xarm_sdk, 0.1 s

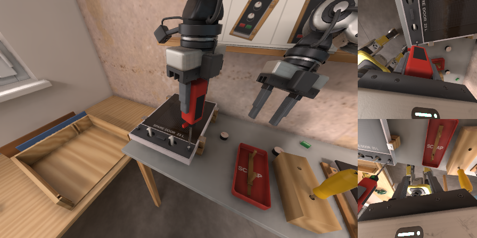R 364 -220 233, -25 29 -92, -17 -95 -26, 49. L 370 -34 270, 1 0 -100, 64 -76 0, 42. Base. Head 0 40. Camera 125 0 427, 76 0 -64, 0 -100 0
right.set_servo_cartesian([363.6, -220.1, 233.3, -164.5, 16.8, -5.7])
right.set_gripper_position(378)
left.set_servo_cartesian([370.2, -34.0, 270.0, 179.8, -0.3, 40.1])
left.set_gripper_position(323)
base.move(0.0, 0.0, 0.0)
head.move(0.0, 40.1)

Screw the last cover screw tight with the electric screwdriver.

right.set_servo_cartesian([363.6, -220.3, 233.1, -164.5, 16.9, -5.6])
left.set_servo_cartesian([370.2, -34.0, 267.0, 179.8, -0.3, 40.1])
left.set_gripper_position(246)
